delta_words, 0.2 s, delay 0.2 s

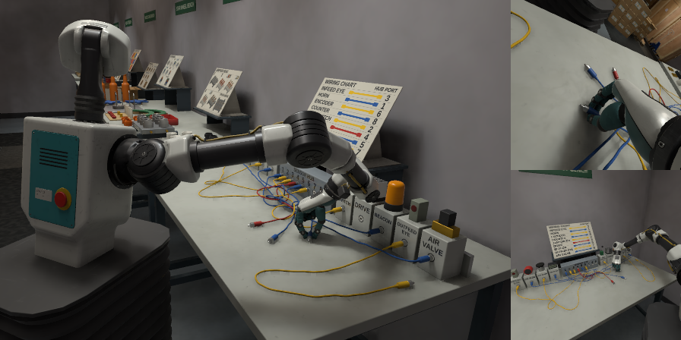R 172 507 1042, 0 100 1, -97 0 22, 9, tips 15 32 125, 23 57 125, 7 56 126, -9 41 58, -21 39 53. Base. Camera 522, 1 29 96, 100 -3 0

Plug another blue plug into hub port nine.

R up 18 tipaway 0 close 9t502524491i498490497m499489495r499501499l500501499 B500500500
